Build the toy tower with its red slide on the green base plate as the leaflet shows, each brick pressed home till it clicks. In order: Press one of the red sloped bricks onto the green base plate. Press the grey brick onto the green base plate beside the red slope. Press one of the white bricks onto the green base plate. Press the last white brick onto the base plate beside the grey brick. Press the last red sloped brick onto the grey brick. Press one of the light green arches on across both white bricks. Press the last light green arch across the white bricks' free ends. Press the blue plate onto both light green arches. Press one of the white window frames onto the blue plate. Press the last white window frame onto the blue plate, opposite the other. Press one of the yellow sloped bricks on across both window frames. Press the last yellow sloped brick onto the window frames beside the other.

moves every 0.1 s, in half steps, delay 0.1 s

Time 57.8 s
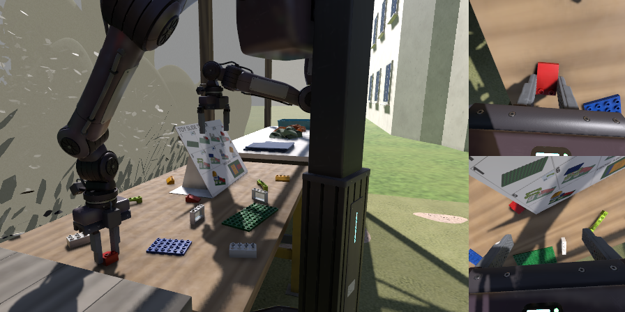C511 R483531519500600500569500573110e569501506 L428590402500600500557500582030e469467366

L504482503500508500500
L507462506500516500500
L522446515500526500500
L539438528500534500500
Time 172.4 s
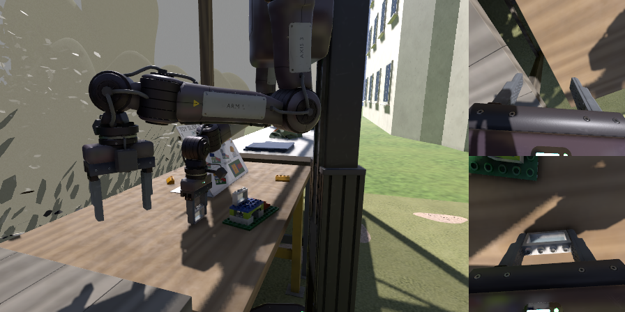C511 R473590458499600501462500408063e530507522 L451552375500600500579500561075e534506408

hold
R502498502
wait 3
R502484500498502500500
R504464501498504500500
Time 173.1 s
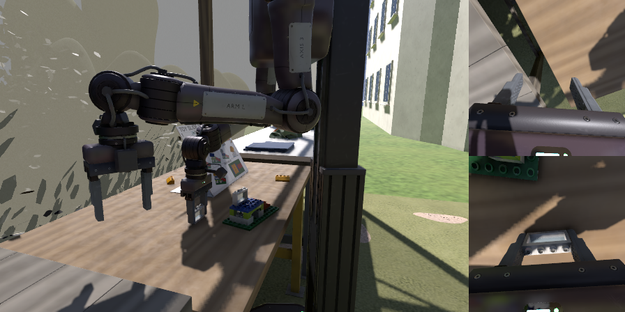C511 R473590458499600501462500408063e530507522 L451552375500600500579500561075e534506408

R508442502500506500500
R512426500500508500500
R529416500500508500500
R549414498500508500500
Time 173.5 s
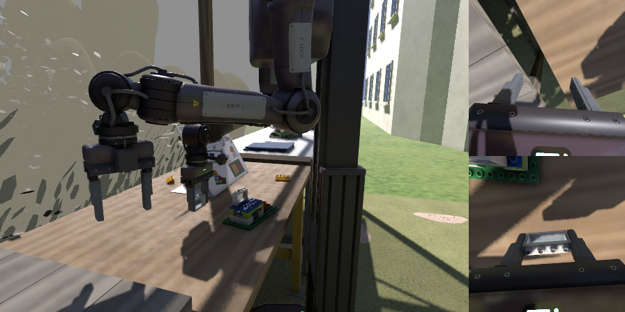C511 R475576458499600499457499410063e538506523 L451552375500600500579500561075e534506408

R574430497502508500500
R593452495500508498500
R603476495500508498500
R606492493500508500500
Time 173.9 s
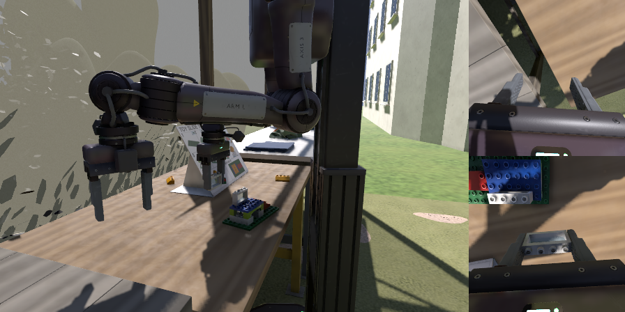C511 R492563457499600500451499413063e545504531 L451552375500600500579500561075e534506408

R597502493500508500500
R583506494498506498500
R564510497498506498500
R546510497
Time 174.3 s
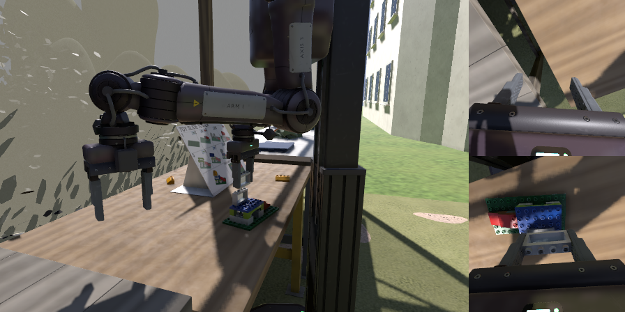C511 R510563456500600500447499415063e543502540 L451552376500600500579500561075e534506408

R525510499500502500500
R508508500
hold
R502502500
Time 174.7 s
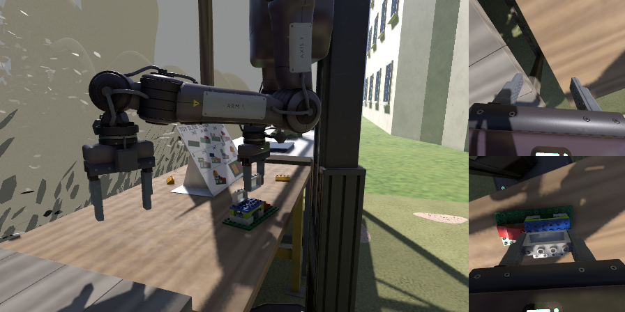C511 R516565455500600500445499416063e540501542 L451552376500600500579501561075e534506408

hold
hold
hold
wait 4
R502524500502502500500
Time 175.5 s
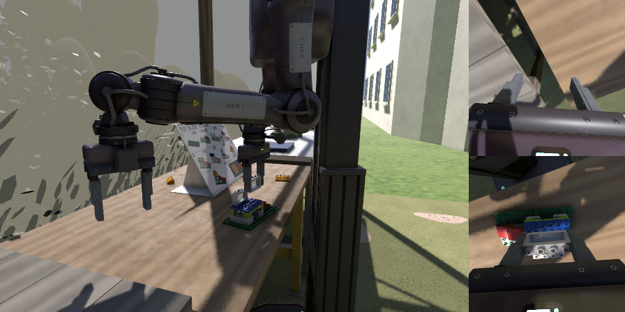C511 R516565455500600500445499416063e540501542 L451552376500600500579500561075e534506408

R502546500
R500540500
R500524500
R502518502
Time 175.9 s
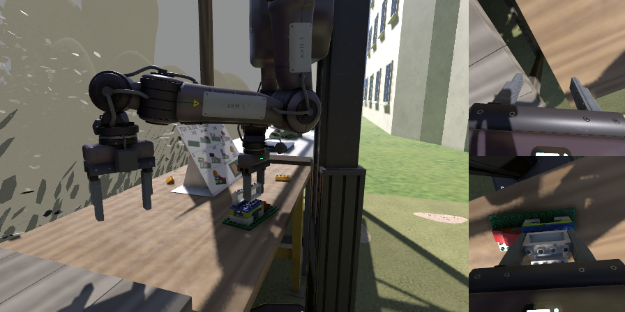C511 R516573455500600501444500417063e538502541 L451552376500600500579500561075e534506408

R502514500
R502510500
R502504500
hold
